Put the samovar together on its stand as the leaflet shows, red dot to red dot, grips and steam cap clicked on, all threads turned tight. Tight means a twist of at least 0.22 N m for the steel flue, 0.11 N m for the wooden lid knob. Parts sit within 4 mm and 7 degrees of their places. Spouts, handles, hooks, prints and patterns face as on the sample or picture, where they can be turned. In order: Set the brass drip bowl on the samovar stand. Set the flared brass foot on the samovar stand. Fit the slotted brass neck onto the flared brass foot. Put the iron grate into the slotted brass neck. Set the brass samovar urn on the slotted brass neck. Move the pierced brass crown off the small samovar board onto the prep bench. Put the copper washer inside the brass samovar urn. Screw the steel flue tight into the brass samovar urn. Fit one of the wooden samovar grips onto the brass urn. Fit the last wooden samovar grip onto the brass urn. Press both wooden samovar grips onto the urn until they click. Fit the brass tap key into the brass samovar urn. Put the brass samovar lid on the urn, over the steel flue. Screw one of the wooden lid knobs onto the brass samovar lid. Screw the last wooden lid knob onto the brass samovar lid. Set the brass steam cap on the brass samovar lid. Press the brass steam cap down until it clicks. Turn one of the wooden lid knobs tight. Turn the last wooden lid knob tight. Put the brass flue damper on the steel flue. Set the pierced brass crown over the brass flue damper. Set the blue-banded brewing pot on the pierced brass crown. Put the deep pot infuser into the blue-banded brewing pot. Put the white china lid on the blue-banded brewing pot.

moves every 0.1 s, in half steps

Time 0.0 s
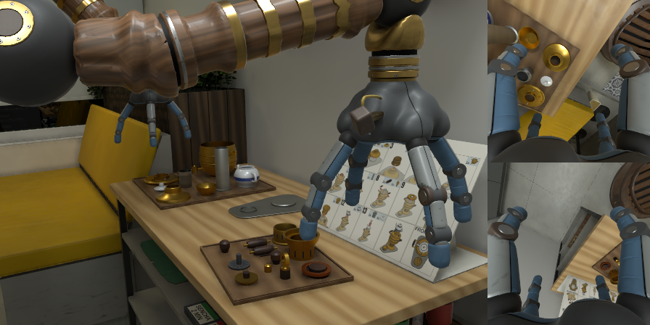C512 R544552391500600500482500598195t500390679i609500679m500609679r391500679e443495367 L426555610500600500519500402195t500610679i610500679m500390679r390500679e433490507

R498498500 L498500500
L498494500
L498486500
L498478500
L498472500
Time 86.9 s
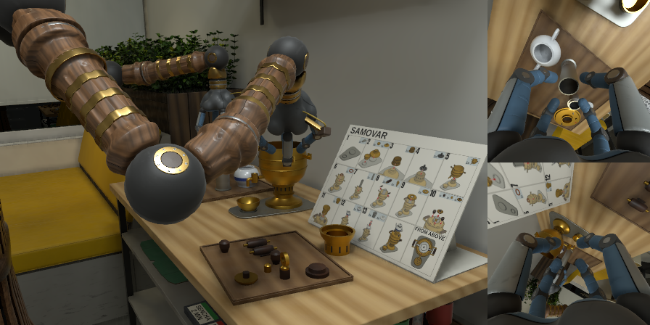C512 R524553525504577564400500506049t500465679i535500679m500534679r466500679e470539399 L479566640500600500528500404065t500543679i543500679m500458679r457500679e378508668

hold
L498506500
L499518502
L499526502
L498526500
L498524499
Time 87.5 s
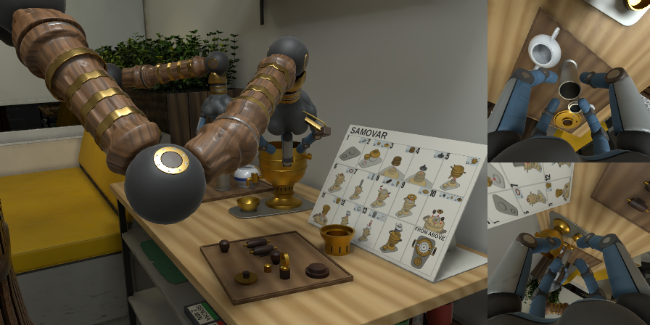C512 R524553525504577564400500506049t500465679i535500679m500534679r466500679e470539399 L479571641500600500528500404065t500543679i543500679m500458679r457500679e378511667

L498522499t500497500i497500500m500503500r502500500
L498514499t500491500i492500500m500508500r508500500
L498506499t500488500i488500500m500512500r512500500e508496500
Lt500498499i497500499m500504499r503500499
Lt500491496i487500495m500513495r513500495
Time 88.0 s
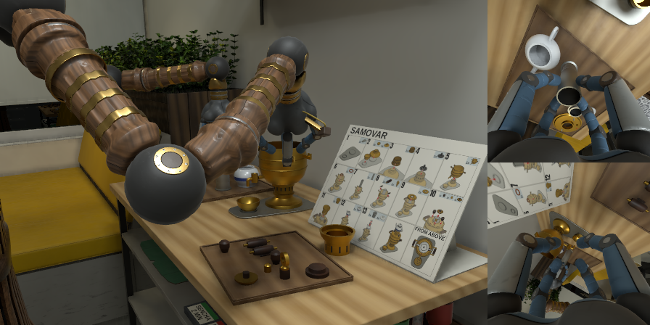C512 R524553525504577564400500506049t500465679i535500679m500534679r466500679e470539399 L479575641500600500528500404047t500533679i534500679m500466679r466500679e377512667

L498498500500500500500t500484493i477500490m500523490r522500490
Lt500479490i472500486m500528485r528500486
Lt500481491i474500487m500527486r526500487
Lt500481491
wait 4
L500498498
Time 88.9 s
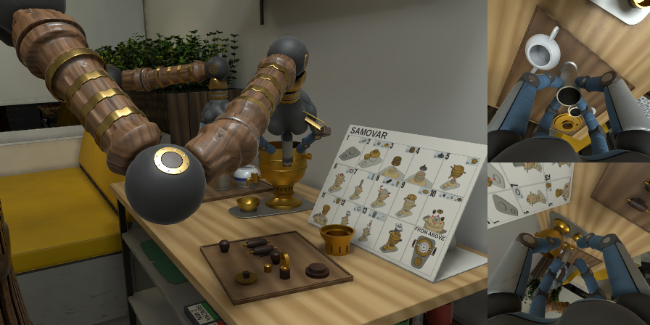C512 R524552525504577564400500506049t500465679i535500679m500534679r466500679e470539399 L479575641500600500528500404041t500531678i530500677m500470677r469500677e377512667

L499498496
hold
hold
hold
R497506513 L498482500
R499516531 L498462500
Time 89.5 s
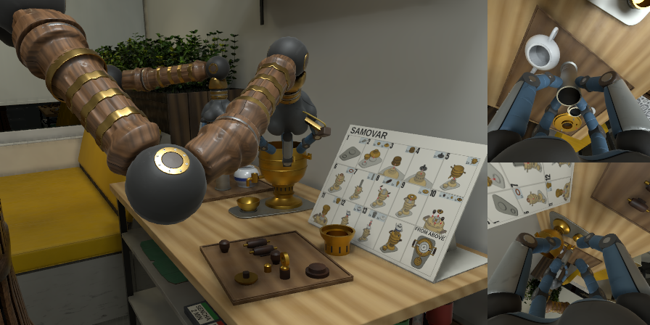C512 R524553527504577564400500506049t500465679i535500679m500534679r466500679e470539400 L479574640500600500528500404041t500531678i530500677m500470677r469500677e378511667

R501528549 L498440500
R502536561 L500424498e516464508
R503544573 L504408493e523450511
R505548581 L510398489e533442509
R504544579501502498500 L520398479e542414511
